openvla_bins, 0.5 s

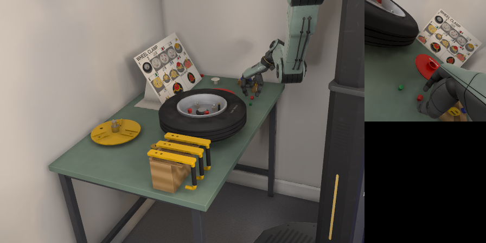R 345 -141 2048, 8 88 48, -94 -10 34, 17, tips 19 31 148, 20 81 150, 8 53 89, -13 49 80. Base. Camera 1647, -8 -88 -47

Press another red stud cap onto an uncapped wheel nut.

127 123 125 151 177 143 36 128 128 128 128 127 128 128 128 128 128 128 128 128 128 128
